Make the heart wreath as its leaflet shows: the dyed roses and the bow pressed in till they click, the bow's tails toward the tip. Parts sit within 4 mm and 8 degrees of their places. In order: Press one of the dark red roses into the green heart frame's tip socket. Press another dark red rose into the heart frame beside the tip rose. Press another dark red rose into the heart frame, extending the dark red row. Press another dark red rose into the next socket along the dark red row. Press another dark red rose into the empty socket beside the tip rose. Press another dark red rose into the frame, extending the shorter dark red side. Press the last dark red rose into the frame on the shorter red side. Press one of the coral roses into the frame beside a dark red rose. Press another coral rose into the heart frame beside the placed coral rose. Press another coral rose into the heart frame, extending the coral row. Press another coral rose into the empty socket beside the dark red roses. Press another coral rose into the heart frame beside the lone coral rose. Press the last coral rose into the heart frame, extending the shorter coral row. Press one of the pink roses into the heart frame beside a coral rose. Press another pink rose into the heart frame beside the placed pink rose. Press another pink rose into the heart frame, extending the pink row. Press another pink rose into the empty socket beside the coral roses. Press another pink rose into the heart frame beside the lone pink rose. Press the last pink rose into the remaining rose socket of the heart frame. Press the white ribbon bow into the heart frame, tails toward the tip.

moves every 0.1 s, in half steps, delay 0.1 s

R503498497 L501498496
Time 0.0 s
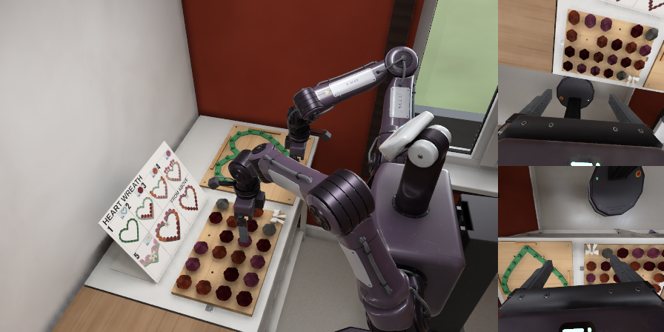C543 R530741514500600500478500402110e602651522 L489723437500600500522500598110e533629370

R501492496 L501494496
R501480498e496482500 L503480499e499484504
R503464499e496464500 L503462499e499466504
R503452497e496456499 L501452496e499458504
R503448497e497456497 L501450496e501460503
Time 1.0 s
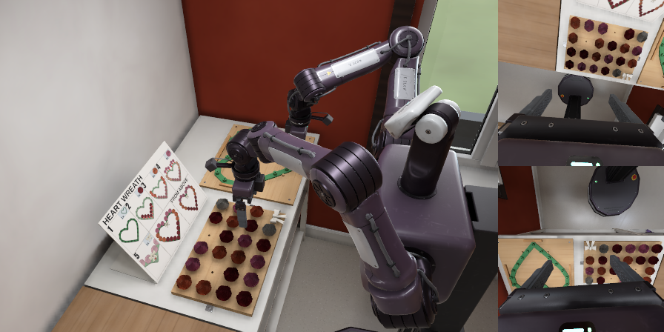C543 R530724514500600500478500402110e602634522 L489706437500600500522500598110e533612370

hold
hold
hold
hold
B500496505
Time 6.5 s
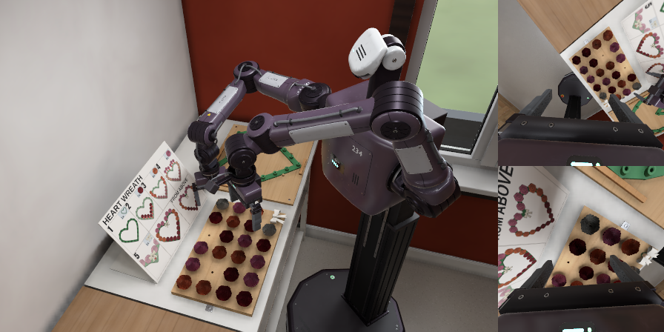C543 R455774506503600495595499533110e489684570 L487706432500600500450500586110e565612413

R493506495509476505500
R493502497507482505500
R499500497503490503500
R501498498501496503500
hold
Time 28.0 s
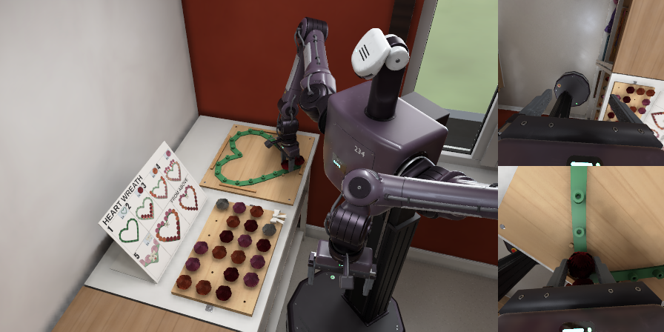C543 R526795574500600500454500589049e545654591 L540706377500600500403500524110e614630366

R500508500500500500510
R500502500500500500511
R500500500
hold
hold
R503496499
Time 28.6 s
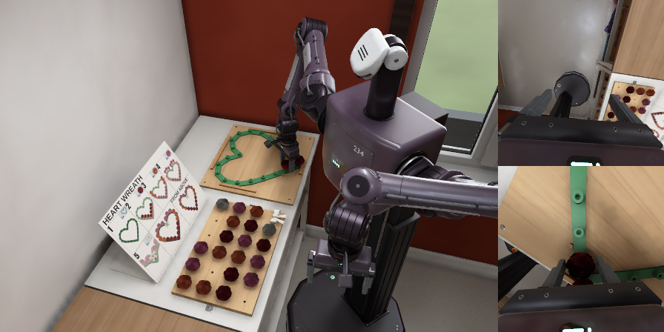C543 R525795574500600500454500589060e545654591 L540706378500600500403500524110e614630366

R504482500
R503466499
R492446493
R479432483e506444474
R453450460e481472488
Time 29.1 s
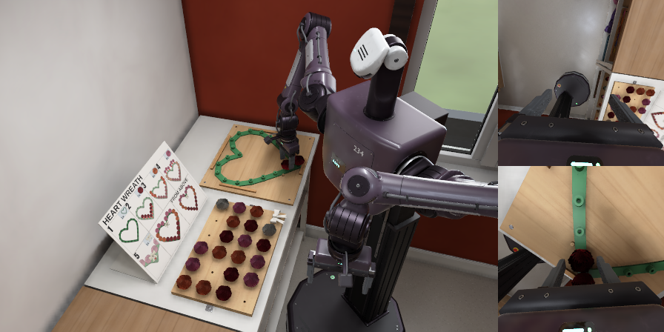C543 R524786572500600500454500589060e548644586 L540706378500600500403500524110e614630366

R430478437e462516509
R422496425e448542518
R428500421e437552519
R434500417e430560516
R439498412e424566509
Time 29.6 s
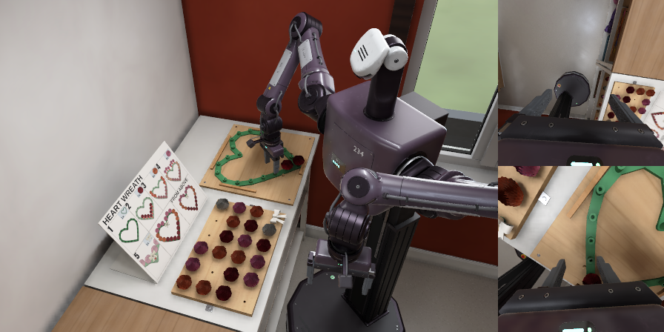C543 R505781554500600500454500589060e534655590 L539706377500600500403500524110e614630366

R446498406
R451500404
R454502403
R459500401
R463500400
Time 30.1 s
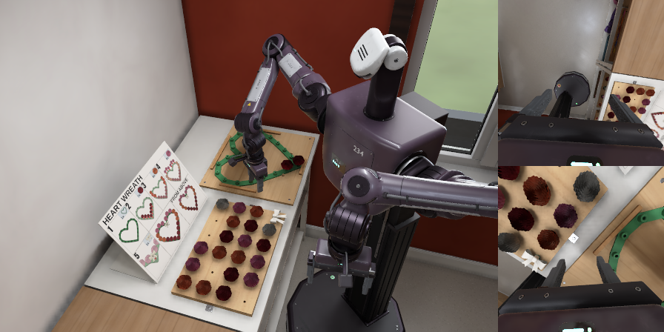C543 R490781527500600500454500589060e509675586 L540706377500600500403500524110e614630366

R467502397
R469502396
R472502395e418556417
R476504396
R476504394e430530402
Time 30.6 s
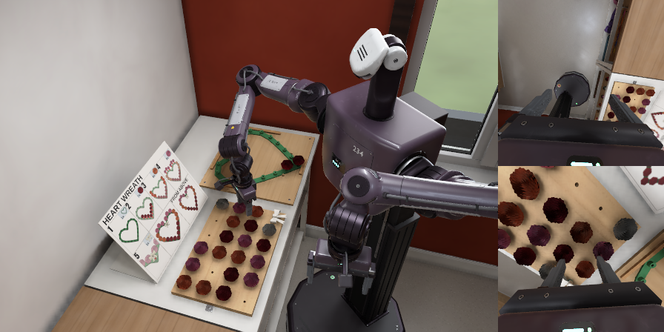C543 R480782499500600500454500589060e486692565 L540706377500600500403500524110e614630366

R481504394e435510396
R481504394e442494390
R483508395e451482389
R485508395e460472382
R486508396e473478387
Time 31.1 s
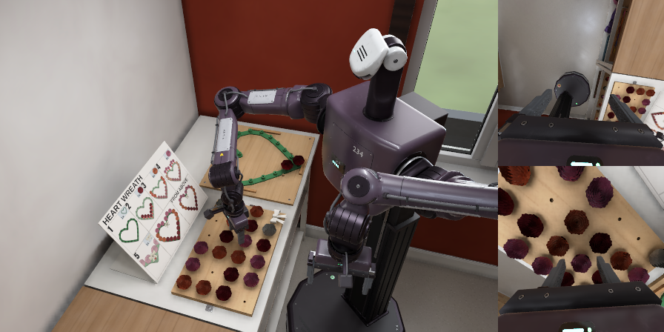C543 R474784469500600500454500589060e471690534 L540706377500600500403500524110e614630366

R488508399e488500392
R492508415e498508411
R495508434
R497504458
R499502480
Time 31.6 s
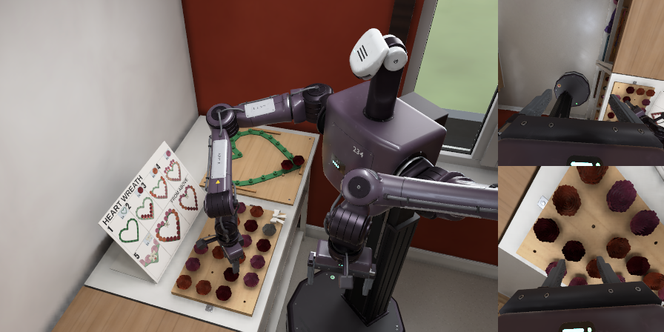C543 R471787445500600501454500589060e470690513 L540706377500600500403500524110e614630366

R498500493
R501500498
hold
hold
hold
hold
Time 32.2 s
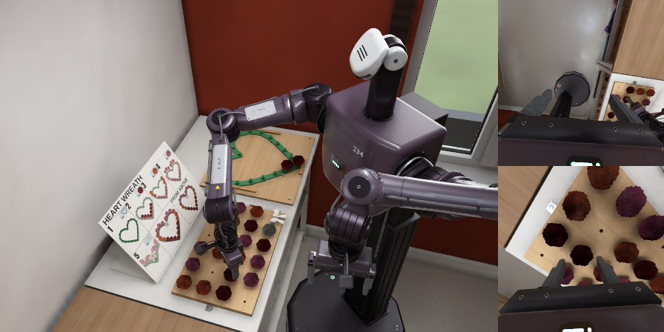C543 R471787443500600500454500589060e470691511 L540706377500600500403500524110e614630366

R500498504
hold
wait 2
R499512502
R499526504
R500536504
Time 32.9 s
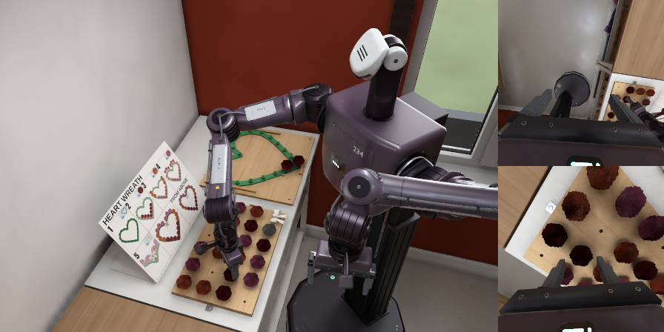C543 R471789443500600500454500589060e471692511 L540706377500600500403500524110e614630366

R503536503
R502530501
R501522503
R501512503
R501504503
